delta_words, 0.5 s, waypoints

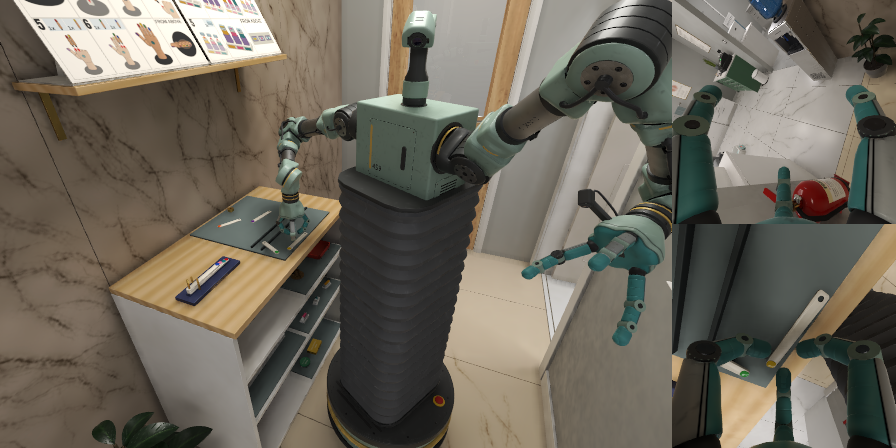R -165 690 1089, 0 100 0, 91 0 -41, 31, tips 0 -24 133, 20 12 133, -21 11 132. L 351 340 380, -78 41 -47, -37 30 88, 142, tips 0 82 147, 71 -41 147, -71 -41 147. Base. Camera 732, -1 51 86, 100 1 0

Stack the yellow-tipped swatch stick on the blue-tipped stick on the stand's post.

R right 15 down 11 away 3 cw 2 open 1t500501500i500500500m500500500 L near 1 B500500501
